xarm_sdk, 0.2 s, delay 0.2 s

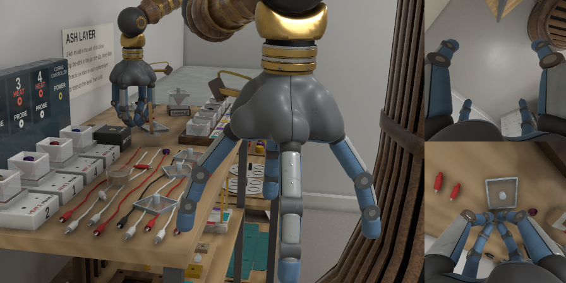R 664 -258 32, 0 0 -100, 31 95 0, 15, tips 0 -17 178, 18 -1 179, 0 18 179, -18 0 178. L 336 654 139, 0 0 -100, 0 -100 0, 195, tips 0 110 179, 110 0 179, 0 -110 179, -110 0 179. Camera 407 1224 399, 2 -96 -27, -100 -2 3
right.set_servo_cartesian([664.4, -258.0, 32.3, -179.8, 0.0, 162.0])
right.set_gripper_position(67)
right.move_thumb(0.0, -17.3, 178.3)
right.move_index(17.5, -0.5, 178.7)
right.move_middle(-0.1, 17.6, 178.6)
right.move_ring(-17.8, 0.2, 178.1)
left.set_servo_cartesian([335.7, 653.7, 139.1, -179.9, 0.1, 0.0])
left.set_gripper_position(850)
left.move_thumb(0.0, 109.7, 178.9)
left.move_index(109.8, 0.0, 178.8)
left.move_middle(0.0, -109.8, 178.8)
left.move_ring(-109.8, 0.0, 178.8)

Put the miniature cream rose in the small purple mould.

right.set_servo_cartesian([591.1, -263.2, 68.0, -179.9, 0.3, 149.8])
right.set_gripper_position(2)
right.move_thumb(0.0, -13.9, 176.6)
right.move_index(12.3, -0.3, 176.3)
right.move_middle(-0.1, 12.4, 176.2)
right.move_ring(-13.2, 0.2, 176.3)
left.set_servo_cartesian([335.2, 653.7, 139.0, -180.0, 0.1, 0.0])
